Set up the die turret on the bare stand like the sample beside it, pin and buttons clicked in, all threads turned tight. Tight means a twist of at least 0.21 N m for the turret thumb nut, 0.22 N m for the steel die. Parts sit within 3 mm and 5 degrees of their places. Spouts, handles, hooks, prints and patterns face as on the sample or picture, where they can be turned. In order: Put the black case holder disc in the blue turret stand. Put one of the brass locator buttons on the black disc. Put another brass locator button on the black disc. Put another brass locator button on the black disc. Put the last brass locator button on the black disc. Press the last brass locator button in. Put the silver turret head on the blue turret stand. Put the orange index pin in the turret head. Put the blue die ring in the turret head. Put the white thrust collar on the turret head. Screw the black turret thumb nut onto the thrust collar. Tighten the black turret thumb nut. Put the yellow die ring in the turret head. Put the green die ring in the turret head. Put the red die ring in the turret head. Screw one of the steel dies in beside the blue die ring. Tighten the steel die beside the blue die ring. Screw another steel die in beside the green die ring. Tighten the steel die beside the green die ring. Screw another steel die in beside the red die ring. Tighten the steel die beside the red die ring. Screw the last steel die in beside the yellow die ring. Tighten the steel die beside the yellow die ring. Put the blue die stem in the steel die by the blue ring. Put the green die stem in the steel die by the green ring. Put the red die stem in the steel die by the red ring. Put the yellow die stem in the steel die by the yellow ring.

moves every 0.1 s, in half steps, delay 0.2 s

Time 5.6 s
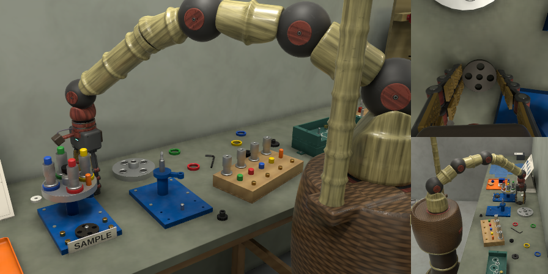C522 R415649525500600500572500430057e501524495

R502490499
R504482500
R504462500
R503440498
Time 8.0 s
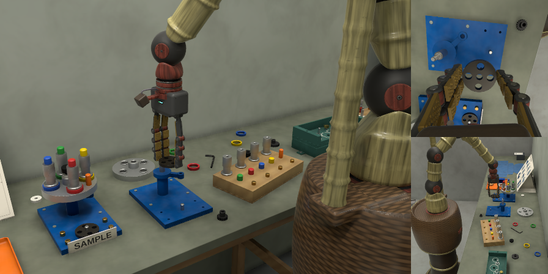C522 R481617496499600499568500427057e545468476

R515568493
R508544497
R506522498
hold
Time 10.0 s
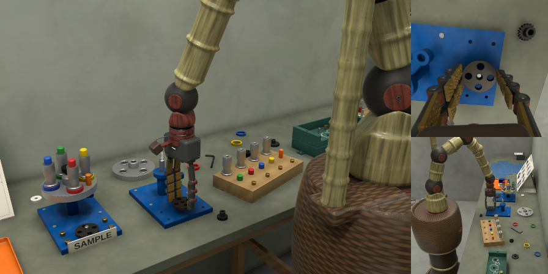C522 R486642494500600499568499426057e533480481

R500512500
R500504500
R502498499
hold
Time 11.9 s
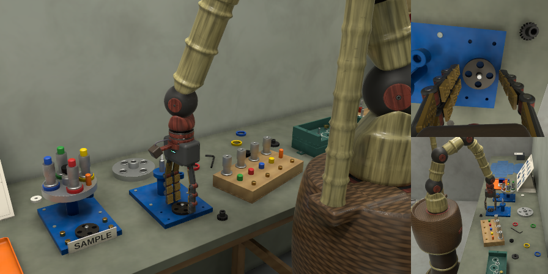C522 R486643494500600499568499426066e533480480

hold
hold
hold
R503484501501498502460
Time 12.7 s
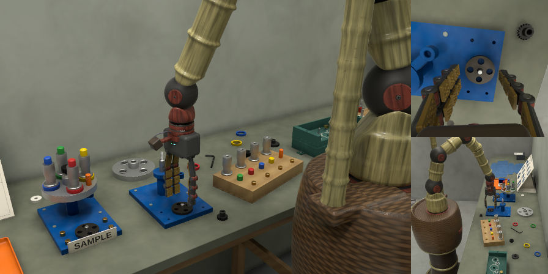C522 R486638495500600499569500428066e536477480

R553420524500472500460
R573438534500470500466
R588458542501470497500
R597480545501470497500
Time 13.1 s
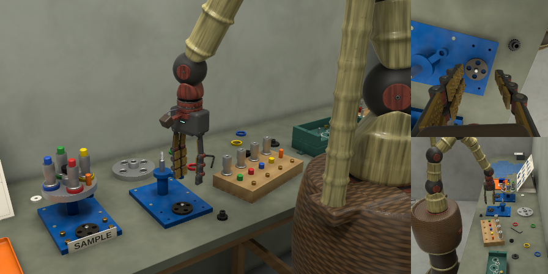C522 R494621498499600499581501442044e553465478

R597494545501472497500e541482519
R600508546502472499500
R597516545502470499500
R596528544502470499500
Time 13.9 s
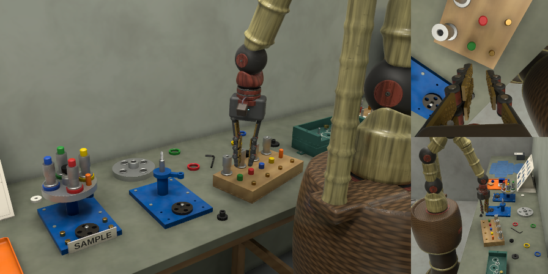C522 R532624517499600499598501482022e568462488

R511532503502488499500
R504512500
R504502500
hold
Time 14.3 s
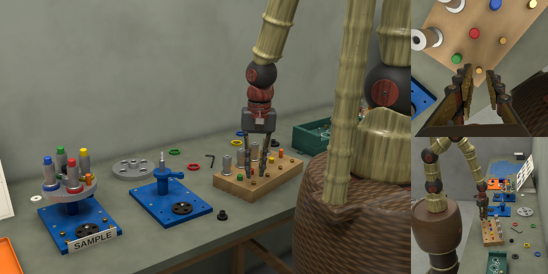C522 R536633519500600499600500497022e565467493

hold
R502498499
hold
R502498499
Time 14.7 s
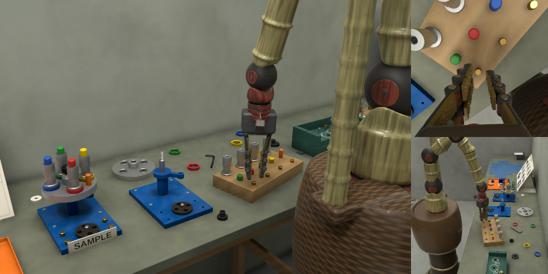C522 R537633519500600499600500496022e565467493

R502498499
hold
R502498499
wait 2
R502508499
R500520500
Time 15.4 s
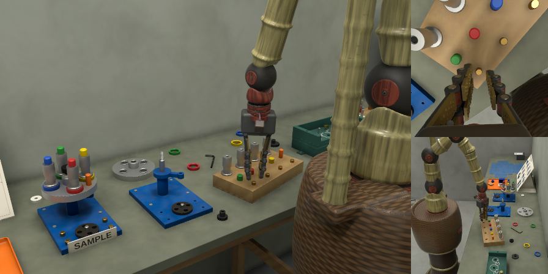C522 R537634519500600499600500496022e564467494

R500526500
R500522500
R503512498
hold
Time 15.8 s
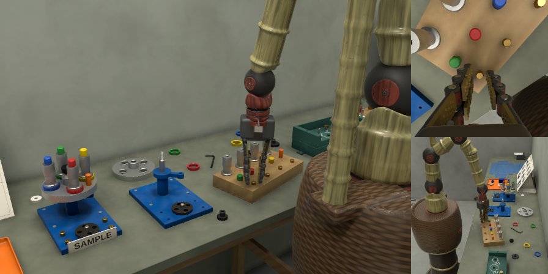C522 R536639519500600499600500496022e561471497

hold
hold
hold
hold
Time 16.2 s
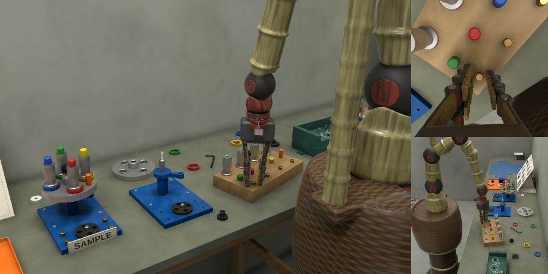C522 R536639519500600499600500496022e561471497

hold
R503496501
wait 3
R502496499501500502478
hold
hold
R502498499
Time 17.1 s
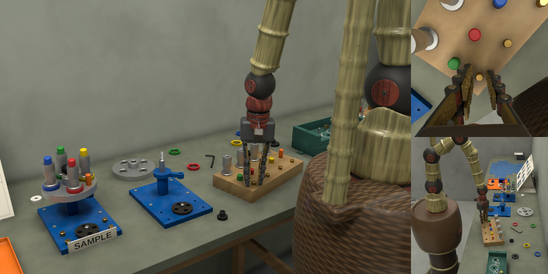C522 R536639519499600499600501496022e561471497

hold
hold
hold
hold
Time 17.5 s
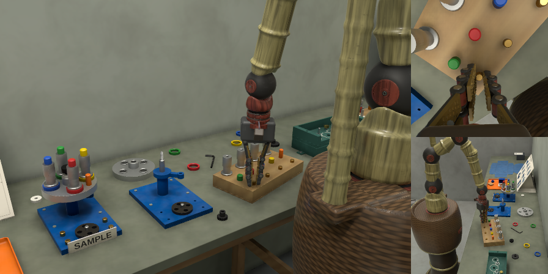C522 R536639519499600500600501496011e561471497

R502492499
R502482499
R499466498500498500500
R494450494500496500500
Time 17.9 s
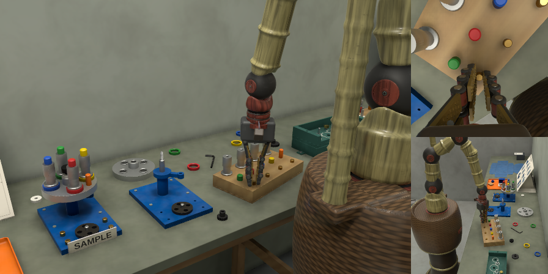C522 R536639519500600499600500496010e562470496

R479446482500494500500
R455450469500492500500
R433462457500492500500
R420476448497494499500
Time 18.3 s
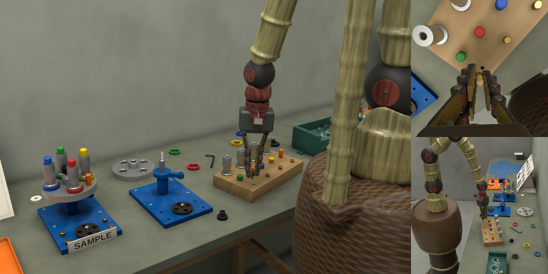C522 R533629517500600500600500500010e565464488

R415488444497494499500
R413494444498494501500
R413500444499494503500
R414506443498494504500
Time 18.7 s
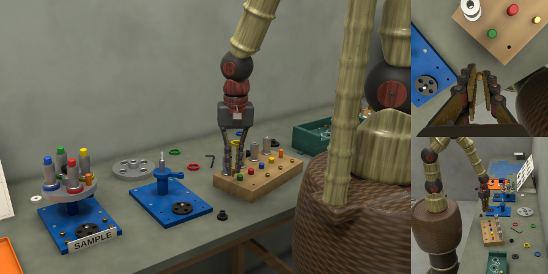C522 R515625507501600500600499505010e558464481

R413510444498494504500
R413514444498494501500
R415522444498492501500
R418530445498492501500
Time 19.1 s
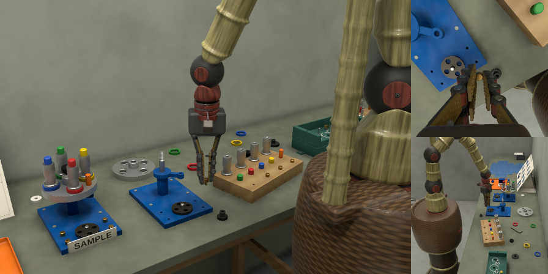C522 R497627495500600500600500509010e546468477

R431540454499492503500
R451550467499492503500
R473550479
R490538492499496503500
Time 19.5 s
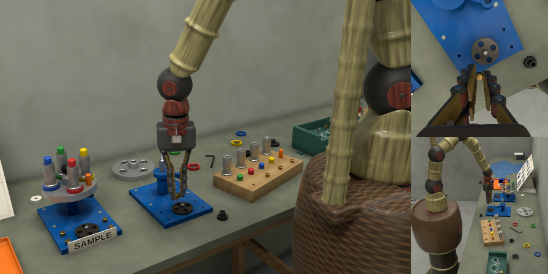C522 R480634484501600500599499515010e533477473

R499520498
R504508500498500501500
hold
hold
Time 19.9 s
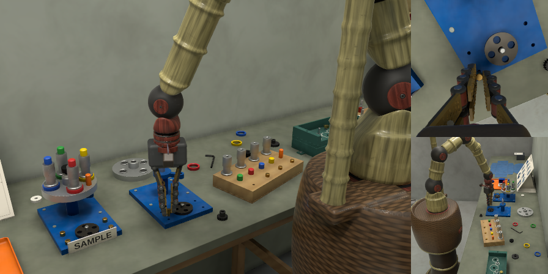C522 R478641483500600500599500517010e529481473

R500496500
hold
hold
hold
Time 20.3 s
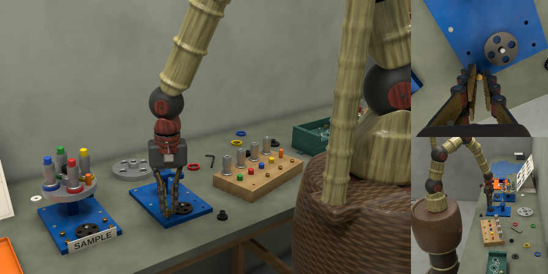C522 R478642483500600499599500517010e529481473

hold
R502500499
R502504499
R502508499
R503508501
R506508498
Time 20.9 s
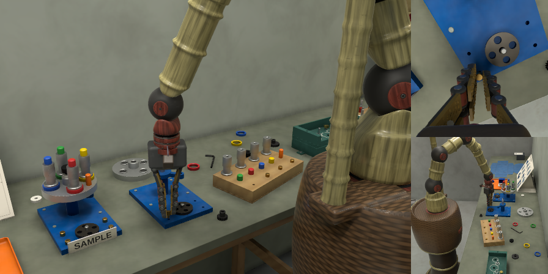C522 R478643483500600499599500517010e528482474

R511506498
R511508498
R508506497
hold
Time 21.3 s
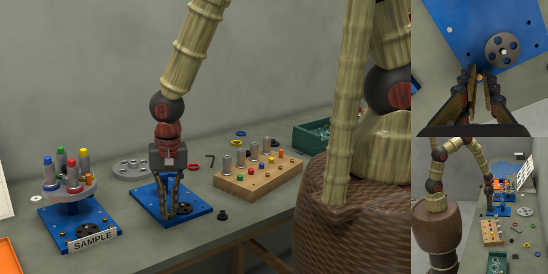C522 R478644483500600499599501517010e528483474

hold
R508510497
R508514497
R508516497
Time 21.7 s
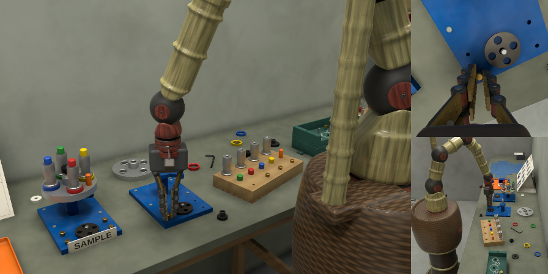C522 R478644483500600499599500517010e528483474

R509520499
hold
hold
hold
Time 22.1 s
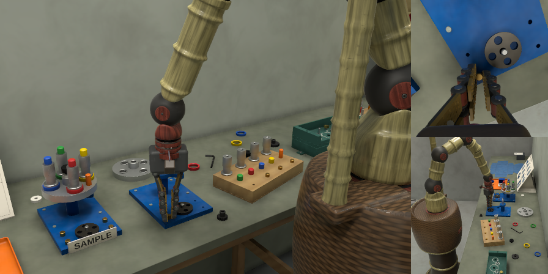C522 R478646483499600499599501517010e527484474

R504502500
R502496499
R502494499
hold
hold
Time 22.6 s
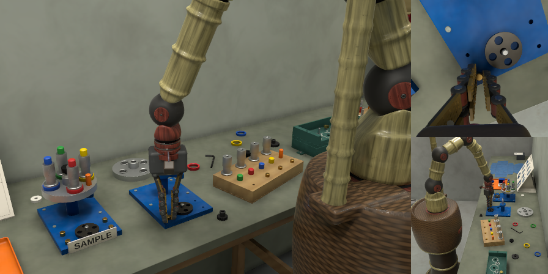C522 R478646483501600499599500517010e527484474

R503494501501500502512
hold
hold
hold
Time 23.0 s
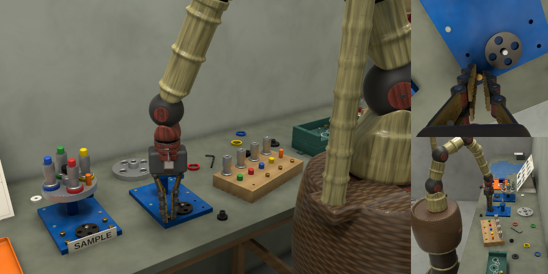C522 R478646483500600499599500517011e527484474

R502496499
hold
R502490499
R503480498
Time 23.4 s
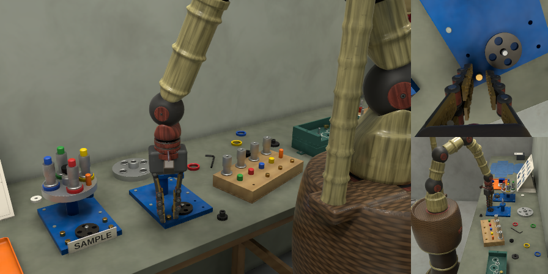C522 R478645483500600500599500517022e527484474

R509464504500496500500
R521448511500490500500
R539440525500486500500
R561442540500484500500
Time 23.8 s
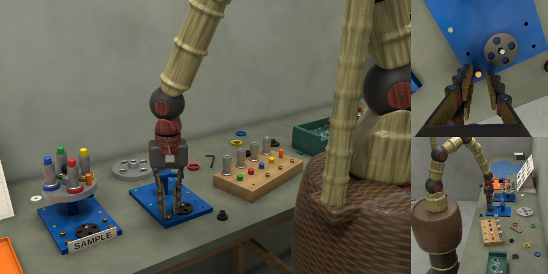C522 R479641483500600500598500519022e529481473

R575452552500486500500
R583462557500488500500
R587472559502488499500
R587478559501488497500
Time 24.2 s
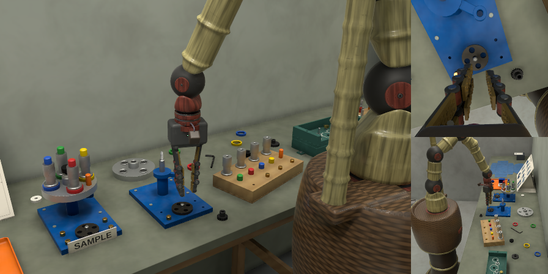C522 R494629494499600499595501530022e546470478

R589482560501490497500
R589484560502490499500
R590486561502490499500
R590486561501490497500
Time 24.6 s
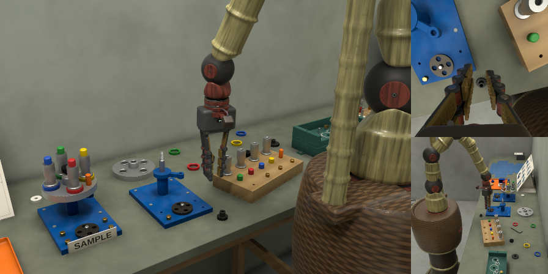C522 R512625507499600499593502538022e558465483

R590490561501490497500
R590494561503488498500
R590502561503488498500
R588508561502486499500
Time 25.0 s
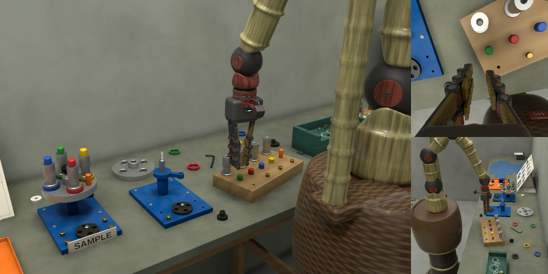C522 R530624520499600499589502545022e568462488

R577522551501486497500
R559536538501486497500
R537542524503488498500
R518534510503490498500
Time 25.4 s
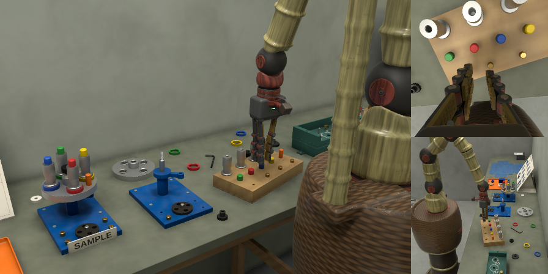C522 R546628531499600498584502554022e573464496

R507522500
hold
hold
hold
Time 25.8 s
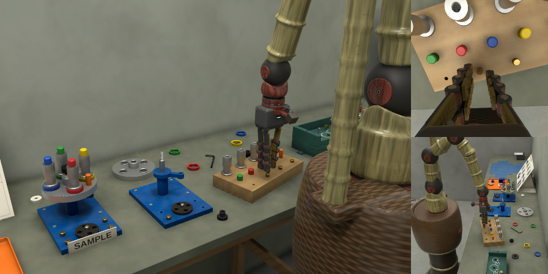C522 R548634532500600499582501558022e572467500

R503498501
hold
R503500501
hold
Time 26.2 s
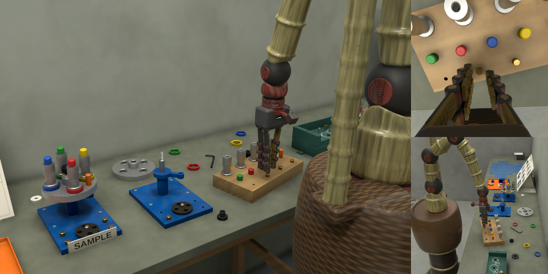C522 R548634532500600500582500558022e571468500

hold
hold
R503508501
R503520501
R502526499
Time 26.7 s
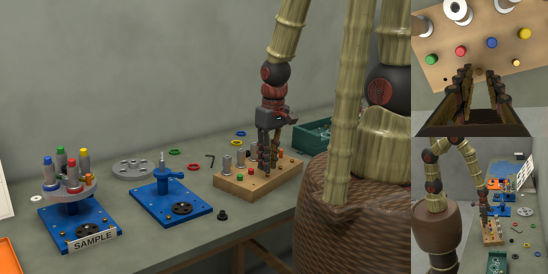C522 R548635533500600500582500557022e571468501

R502522499
R503512498
hold
hold
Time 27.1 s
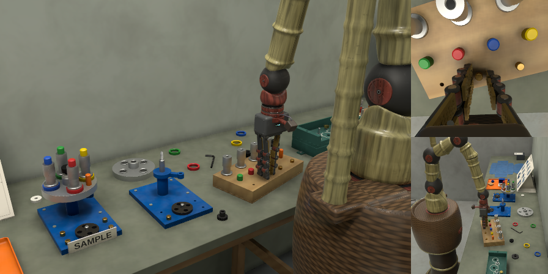C522 R548640533500600499582500557022e568472504

hold
hold
R500496500
hold
R502496499
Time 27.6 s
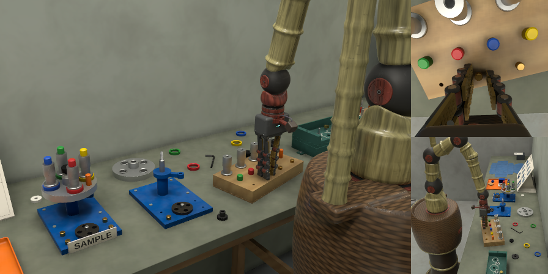C522 R548640533500600500582500557022e569472504

hold
hold
R502496499500500500478
hold
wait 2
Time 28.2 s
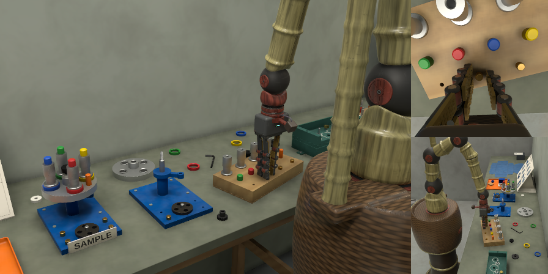C522 R548639532500600500582500558022e568472504

hold
hold
hold
hold
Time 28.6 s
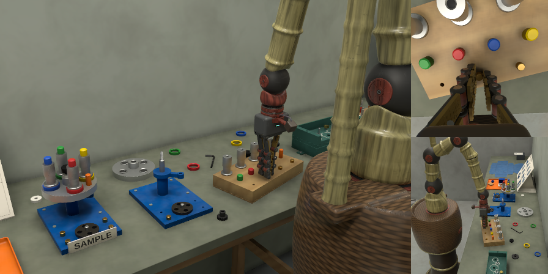C522 R548639532500600500582500557011e568472504

R504492500
R503480498
R498464497500498500500
R490450492500492500500
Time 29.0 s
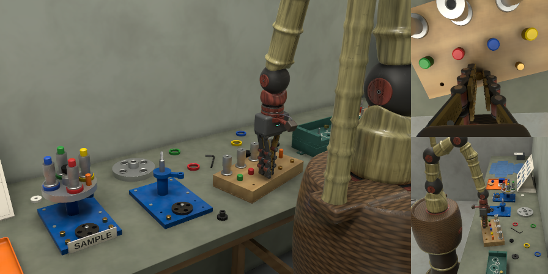C522 R548638533500600500582500557010e569470503

R472446482498488501500
R445450469498484501500
R424462458500484500500
R411476449500486500500
